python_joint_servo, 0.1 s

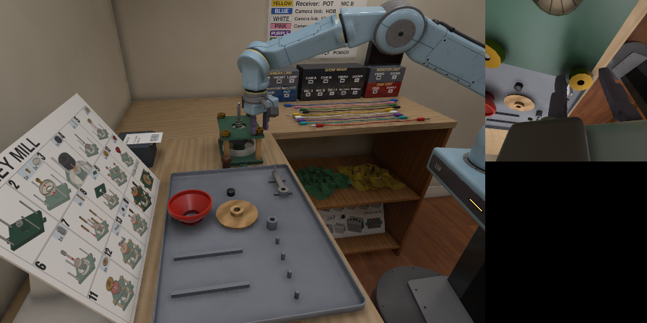R joints -1 60 -12 53 -12 80 12, 742 -46 120, 0 0 -100, -70 -71 0, 39. Torso joints 581. Camera 710 713 451, 8 -86 -50, -100 -9 0
arm.servo_j([-0.017, 1.052, -0.209, 0.929, -0.201, 1.394, 0.216])
arm.gripper.move(0.039)
torso.move(0.581)

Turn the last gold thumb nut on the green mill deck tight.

arm.servo_j([0.019, 1.019, -0.097, 0.989, -0.289, 1.344, -0.199])
